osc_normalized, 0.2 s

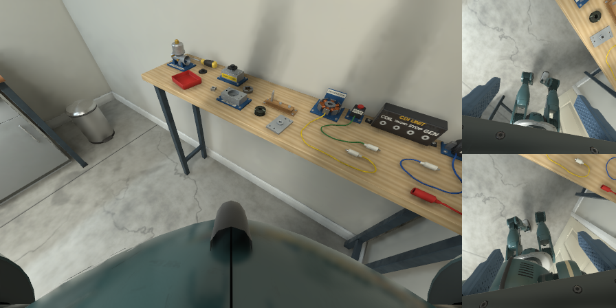R 315 -156 1350, 0 0 -100, 0 -100 0, 110. L 471 90 1306, 0 0 -100, 0 -100 0, 110. Base. Head 0 50. Camera 106 0 1336, 64 0 -77, 0 -100 0

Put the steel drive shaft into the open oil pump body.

[0.000, 0.000, 0.000, 0.000, 0.000, 0.000, -1.00, 0.000, 0.000, 0.000, 0.000, 0.000, 0.000, -1.00, 0.173, 0.145, -0.084, 0.000, 0.000]
